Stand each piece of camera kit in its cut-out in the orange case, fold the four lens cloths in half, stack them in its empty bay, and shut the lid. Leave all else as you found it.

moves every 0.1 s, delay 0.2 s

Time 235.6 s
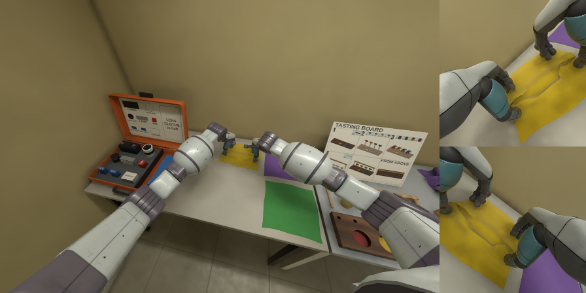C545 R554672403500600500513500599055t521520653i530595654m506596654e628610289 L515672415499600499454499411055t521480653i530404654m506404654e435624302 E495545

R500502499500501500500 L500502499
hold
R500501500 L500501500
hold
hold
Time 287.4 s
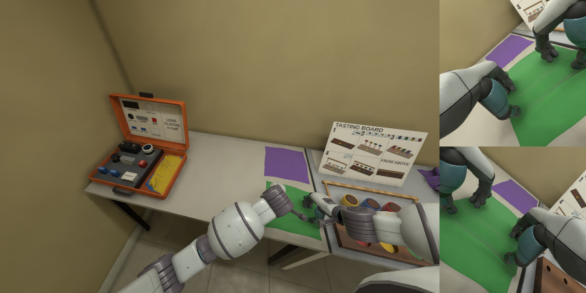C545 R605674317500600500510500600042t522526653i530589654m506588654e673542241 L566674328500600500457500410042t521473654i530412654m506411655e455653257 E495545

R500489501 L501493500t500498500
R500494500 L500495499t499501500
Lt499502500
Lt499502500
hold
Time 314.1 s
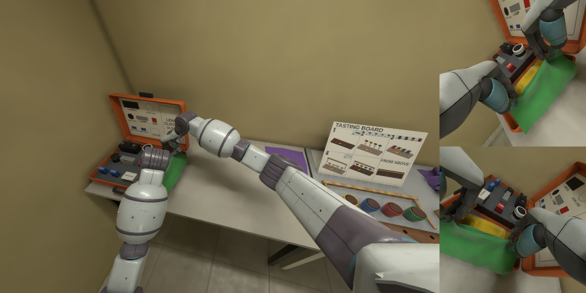C545 R434652391501600500405501531000t525556649i530577654m506567654e553607325 L425653352501600499581499442000t521455652i529436654m506438654e426656240 E495545

hold
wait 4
R499502501 L498502501
R497504502 L496504502
R494507503500501500500 L493506503500501500500
R492508503500502500500 L491507504
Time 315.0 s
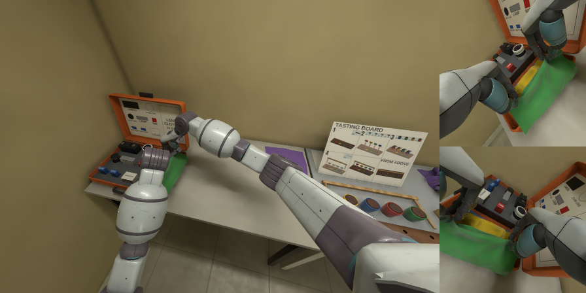C545 R433653392501600500405501531000t525556649i530577654m506567654e553607325 L424653352501600499581499442000t521455652i529436654m506438654e426656240 E495545

R491509504500503500500 L489509504500501500500
R490510504500503500500 L488511504500502500500
R490510505500503500500 L488511505
R489510504500503500500 L488510505501502500500
R489510504 L487510504
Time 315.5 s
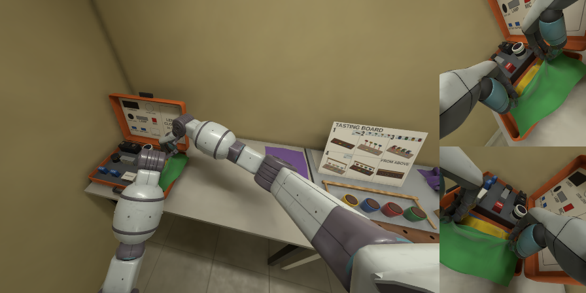C545 R428658394501600499406501535000t525556649i530577654m506567654e548608325 L418658355501600499580499440000t521455652i529436654m506438654e423656238 E495545

R489511503501501500500 L487511503
R489510503 L487510503
R488509502e488497501 L487509503e491499497
R489510503 L487510503
R488510503 L487510503
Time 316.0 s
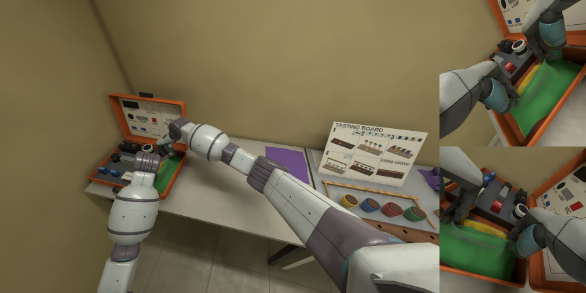C545 R423662395501600500407501537000t525556649i530577654m506567654e541608324 L412663356501600499579499439000t521455652i529436654m506438654e420655236 E495545

R489510502 L488510502
R492508502 L490508502
R494506501 L493507501
R496505501 L495504501
R498503501 L497503501
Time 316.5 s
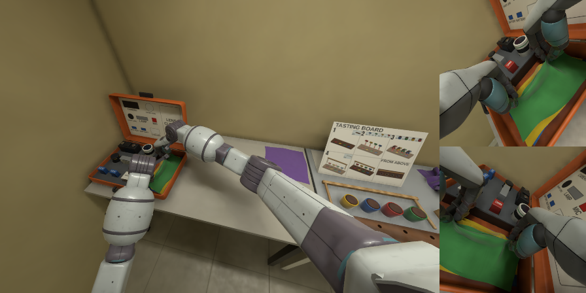C545 R418667396501600500407501537000t525556649i530577654m506567654e535607324 L407668357501600500579499439000t521455652i529436654m506438654e417655235 E495545

hold
hold
R500500500
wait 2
R500499500t499511495i499487496m500493496 L502499499t503477492i500515494m500506497
R500497500t498500500i499493498m500500498 L504497499t502488496i500504497m500498499
R500496500t497486503i500499500m500508500 L504496499t500501500i500492500m499489500
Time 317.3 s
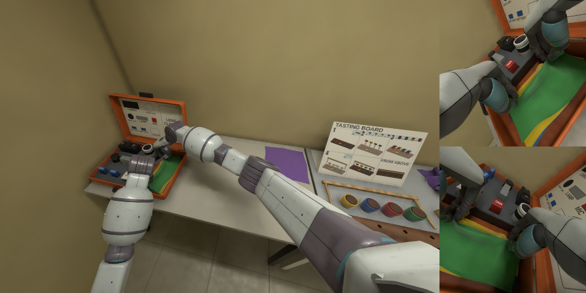C545 R417668396501600500407501537000t525556649i530577654m506567654e534607323 L406668358501600500579499439000t521455652i529436654m506438654e417655234 E495545

R500497501t497482504i500502501m500511500 L504496499t500506501i499487501m500487501
R500498500t498482504m500511501 Lt500508501i499488501m500488501
R500499500t499491502m500505501 L502499500t500506501i500493501m500494501
Rt500497500 Li500498500m500498500
hold
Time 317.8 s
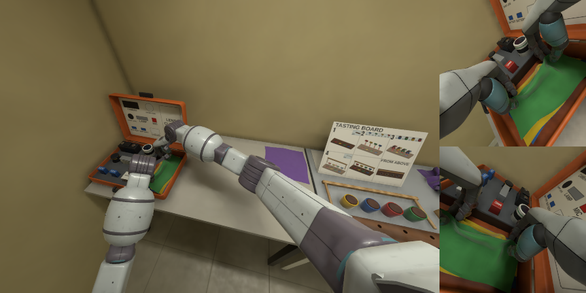C545 R417666396501600500407501537021t521537654i530578655m506579655e534607324 L408667357501600500579499439016t521460653i530423655m506424654e418655235 E495545

Rt500501500 Li500501500
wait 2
R500497500t500497500i500503500m500503500 L500496500t500503500i500497500m500497500
R500493500t500495500i500505500m500505500 L500492500t500506500i500493500m500493500
R501487499 L501487500
R501484499 L501485500t500504500
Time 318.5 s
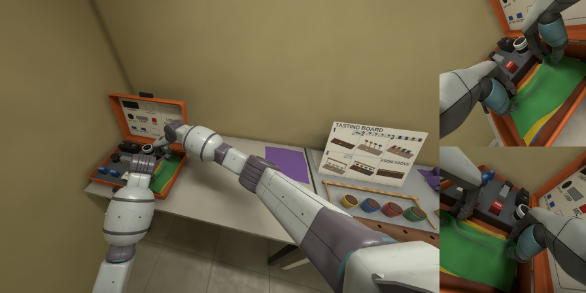C545 R417665396501600500407501537025t521536653i530581655m506581655e535607324 L408665357501600500579499439022t521463653i530421655m506421654e418655235 E495545

R501480499 L502481500
R501479499 L501480499
R501480499 L501480499e496497510
R501483499 L501483500e495497510
R500487499 L501486500
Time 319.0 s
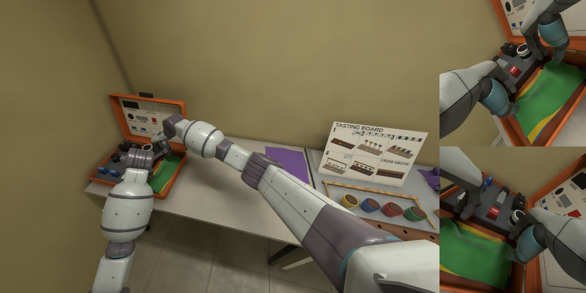C545 R418655396501600500407501537030t521533654i530583655m506584655e537604326 L409655357501600500579499439030t521467653i530417655m506416654e417654239 E495545

R500491499 L501491500
R500495499 L500495500
R500497500
L500499500
hold
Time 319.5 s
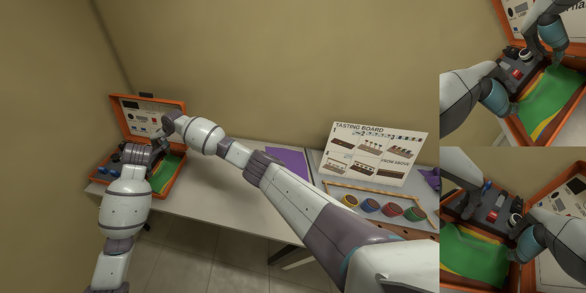C545 R418651395501600500407501537030t521533654i530583655m506584655e538603327 L409652357501600500579499439030t521467653i530417655m506416654e416653242 E495545

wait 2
R508498498t500498500i500502500m500502500 L507499498t500503500i500497500m500498500
R517497495t500494500i500506500m500505500 L515498496t500506500i500494500m500494500
R529496492500501500500t500491500i500509500m500508500 L526496493500501500500t500509500i500491500m500491500
R537494490t500489500i500510500m500510500e540507498 L533494491500502500500t500511500i500489500m500489500
R545494488499502500500t500490500i500510500m500510500e548507496 L538493489500502501500t500510500i500490500m500491500
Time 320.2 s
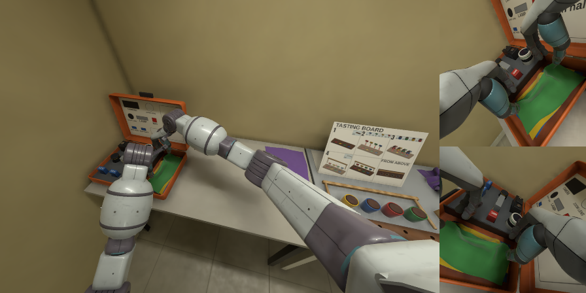C545 R423650394501600500407501537036t521530654i530587655m506587655e545605326 L413651356501600500579499439037t521471653i530413655m506413654e420654241 E495545

R548493487e550506494 L542493488499503500500m500494500
R549493486499501500500 L544494487499503500500
R550493487499501500500 L544493488
R551493488499502500500 L544494489500503500500e518503503
R551494489499503500500 L543493492500504500500e515502504
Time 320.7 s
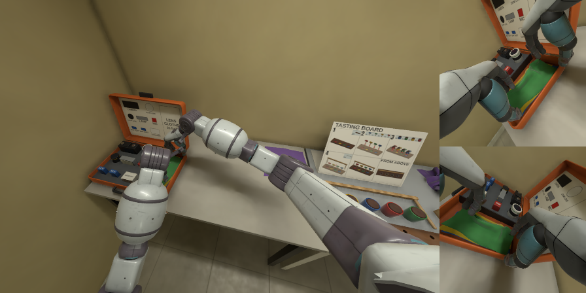C545 R445647388501600501408501539059t521519654i530598655m506598655e569609323 L433648350501600500576499435059t521482653i530402655m506402654e428656241 E495545

R552495492499504500500 L541495495499505500500e515501506
R551495495499506500500 L539495500499507499500e515500508
R552498498499508499500 L538498504499509500500
R552499500499509499500 L537499507500510500500
R553498502500510500500 L536499511500510500500
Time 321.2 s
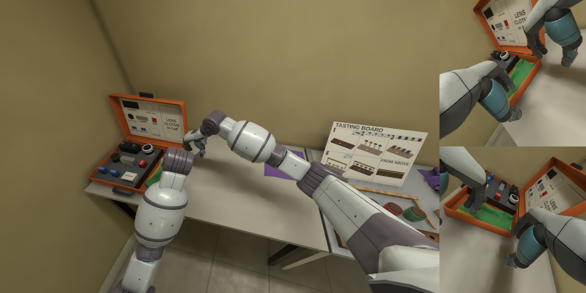C545 R471644384500600500411500546059t521518654i530598655m506598655e593610315 L454645347501600499570499429060t521482653i530402655m506402654e435657244 E495545

R553500503500511500500 L535500513500511499500
R552501504499512500500 L535501516500513499500e508496515
R551501506499512500500 L534501519500514499500e505496517
R551501506500513500500e535492480 L534501521500514500500e506495518
R552503506500514499500 L534502522500514499500e509495518
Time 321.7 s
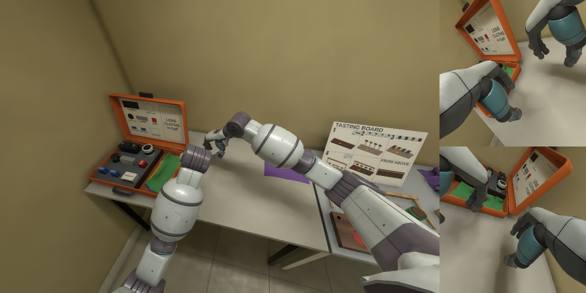C545 R498644385500600499422500562059t521518654i530598655m506598655e613609305 L472645354500600499555499416060t521482653i530402655m506402654e440655251 E495545

R552501505500514499500 L536501523501515499500e509494519
R552502504500514500500 L537502523500515499500e509493519
R551501504500513500500 L538502524500514500500
R552501504500513500500 L539501525501514499500e501488526
R552504503500513499500 L541503524501514499500e484483535
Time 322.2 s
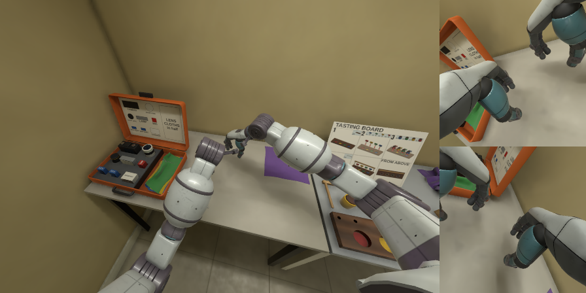C545 R524645388500600500439500579059t521518654i530598655m506598655e629604294 L491645365500600498532499405060t521482653i530402655m506402654e446651262 E495545

R552505502500513499500 L540503523501514499500e471477544
R551504503500513500500 L542503523500513499500e472471548
R551505502500513500500 L543506522500513499500e485473542
R552505502500512500500 L545506521500512499500e505480531
R552507500500511500500 L548507519500511498500e520487520
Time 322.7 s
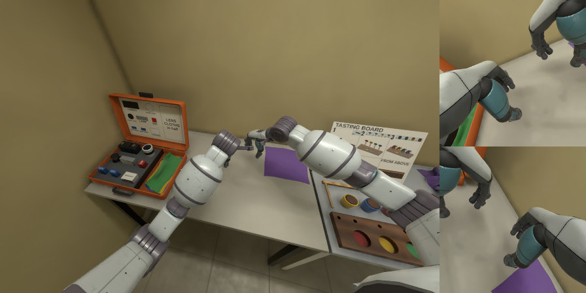C545 R551647389500600499459501591059t521518654i530598655m506598655e642599282 L512647376499600499508499400060t521482653i530402655m506402654e437640283 E495545

R552507500500510500500 L549507517500511498500e527490516
R552507500500510500500 L549506517501510498500e528489515
R551509500500510500500 L549509515501510499500e527488516
R550509500500509499500 L550509515501509499500e518478525
R549508500501509499500 L550509515501509499500e509467535
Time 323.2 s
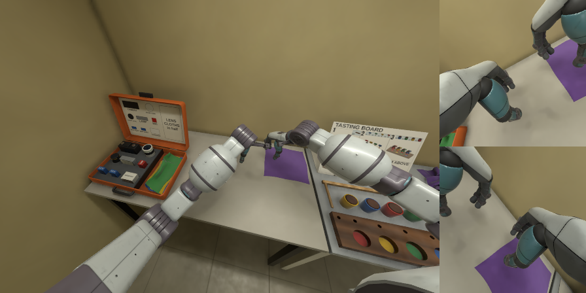C545 R577650390500600499477501597059t521518654i530598655m506598655e652592271 L536651386499600499489499401060t521482653i530402655m506402654e450633293 E495545

R549508501501509500500 L549508516501509499500e506459540
R548511499500509500500 L548509515500509499500e510457539
R548510500500508500500 L549509515500509498500e515455536
R548511500500509500500 L548510515500509498500e521454532
R546514500501509500500 L547513514501508498500e527455527
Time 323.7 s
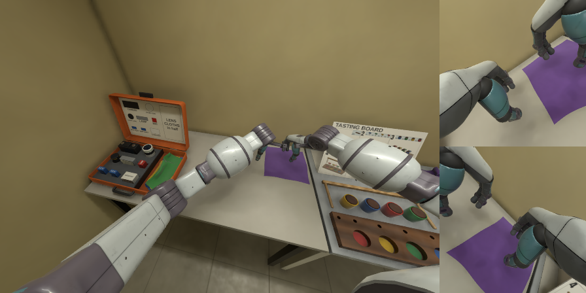C545 R602655390500600499492501600059t521518654i530598655m506598655e659584262 L561656393498600499473499404060t521482653i530402655m506402654e457613311 E495545

R538524499500507499500 L540522512501507499500e529461520
R529530500500505499500 L531530510500505499500e527470513
R516531501 L517531507500503498500e519486504
R506528501501501500500 L506528503e509501497
R500518500 L500518500
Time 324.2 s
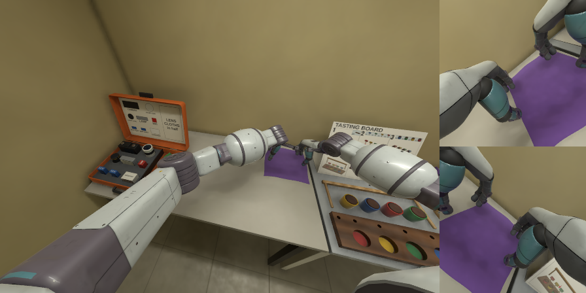C545 R621666390500600499505501600059t521518654i530598655m506598655e660585259 L581666399499600500461499408060t521482653i530402655m506402654e470596320 E495545

R499511499 L498511499
L499504500
hold
hold
hold
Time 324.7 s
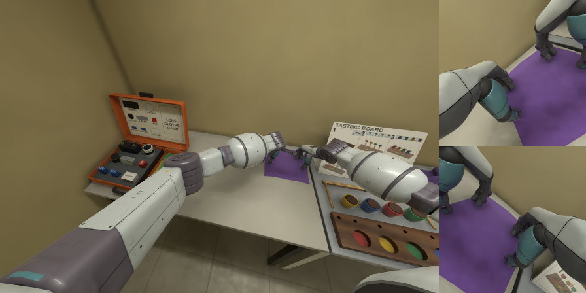C545 R622673390500600500505500600059t521518654i530598655m506598655e659588259 L582673399500600500461500408060t521482653i530402655m506402654e472598319 E495545

hold
R500501500 L500501500
R500503500 L500503500
R500506500 L500505500
R500506500 L500506500
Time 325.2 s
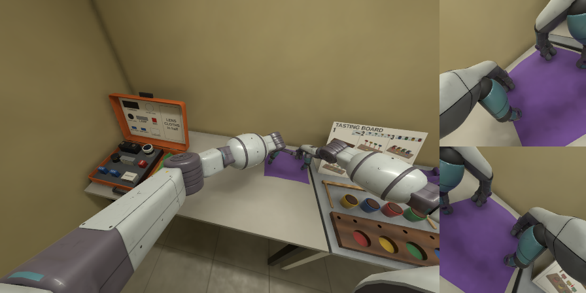C545 R622673390500600500505500600059t521518654i530598655m506598655e659588259 L582674399500600500461500408060t521482653i530402655m506402654e472598319 E495545

R500506500 L500505500
R500505500 L500505500
R500506500
R500507500t501499500
R500506500
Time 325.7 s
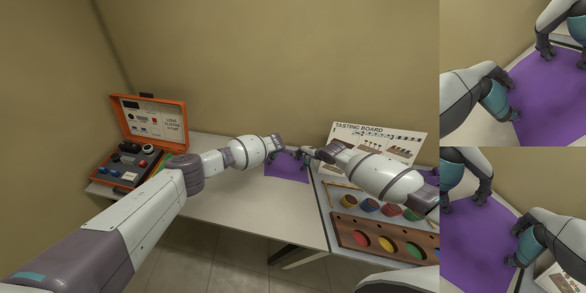C545 R622675391500600500505500600059t520519653i530598655m506598655e658589260 L582675400501600500461501408060t521482653i530401655m506402654e473599319 E495545

Lt501501500
Rm500500499 Li500501499
Ri500499500
Rt502498500 Lt501502500
Rt502501500i500498500m500498500 Lt501499500i500502500m500502500
Rt501505500i500495500m500496500 Lt500496500i500505500m500505500
R500505500t501505500
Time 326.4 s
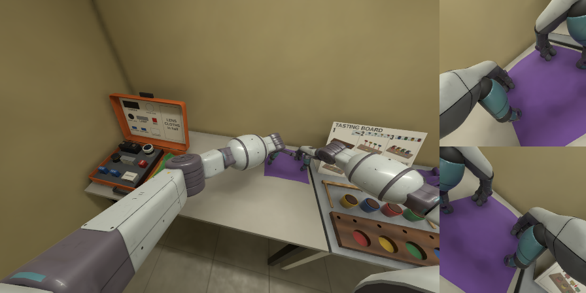C545 R622675391500600500505500600060t520518653i530598655m506598654e658589260 L582675400500600500461500408060t521482653i530402654m506402654e473598319 E495545

R500504500m500496500 Lm500505500
Rt501505500i500495500m500496500 Lt501495500i500504500m500505500
Ri500495500m500496500 L500504501m500505500
Ri500495500m500496500 Li500504501m500505500
Rt501505500i500494500m500496501 Li500504500m500505499
